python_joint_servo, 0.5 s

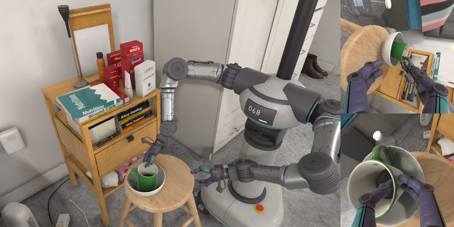R joints 110 36 21 101 27 32 60, 424 -258 544, 62 -9 -78, -49 -83 -29, 5, tips 0 -8 95, 8 7 96, -8 10 97. L joints 85 20 55 106 155 -37 -63, 362 -61 587, 56 -74 -37, 23 -30 93, 40, tips 0 26 96, 8 -25 97, -8 -25 97. Torso joints 34. Camera 836 271 1270, -58 -57 -58, -71 70 2
right.servo_j([1.922, 0.626, 0.368, 1.762, 0.470, 0.560, 1.048])
right.gripper.move(0.005)
right.move_thumb(0.000, -0.008, 0.095)
right.move_index(0.008, 0.007, 0.096)
right.move_middle(-0.008, 0.010, 0.097)
left.servo_j([1.476, 0.355, 0.960, 1.854, 2.704, -0.646, -1.102])
left.gripper.move(0.040)
left.move_thumb(0.000, 0.026, 0.096)
left.move_index(0.008, -0.025, 0.097)
left.move_middle(-0.008, -0.025, 0.097)
torso.move(0.034)

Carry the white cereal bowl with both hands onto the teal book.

right.servo_j([1.971, 0.741, 0.451, 1.977, 0.439, 0.804, 1.231])
right.gripper.move(0.038)
right.move_thumb(0.000, -0.025, 0.096)
right.move_index(0.008, 0.025, 0.096)
right.move_middle(-0.008, 0.025, 0.097)
left.servo_j([1.412, 0.233, 0.977, 1.692, 2.699, -0.625, -1.074])
left.gripper.move(0.041)
left.move_thumb(0.000, 0.027, 0.096)
